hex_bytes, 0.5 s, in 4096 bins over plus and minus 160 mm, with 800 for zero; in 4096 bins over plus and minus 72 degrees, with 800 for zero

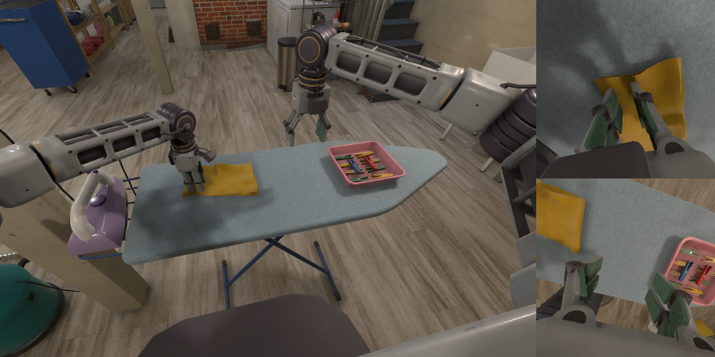R 106 382 549, 1 100 -1, 98 0 21, 80. L -233 541 516, 0 100 1, -7 -1 100, 25. Camera 1445, 0 71 70, 100 0 0

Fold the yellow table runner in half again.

80080080080080080049185F89063D7FD8047E18E0
